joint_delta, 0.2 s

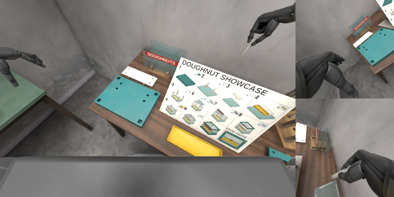R joints 87 75 -61 97 88 -79 7, 520 -390 338, -1 0 -100, 97 25 0, 3, tips 14 27 105, 14 47 106, 5 38 54, -8 35 48, -18 35 44. L joints 135 102 -110 118 98 -79 -7, 393 410 297, 0 0 -100, -91 42 0, 81, tips 13 10 103, 18 -89 104, 3 -90 105, -11 -90 102, -24 -88 86. Torso joints 701. Base. Head 0 58. Camera 121 0 576, 52 0 -85, 0 -100 0

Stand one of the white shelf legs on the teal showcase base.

R603422388507489511581497t500507498i500492497r500499501l500499501 L501499501499501498500500 T499 B500500500
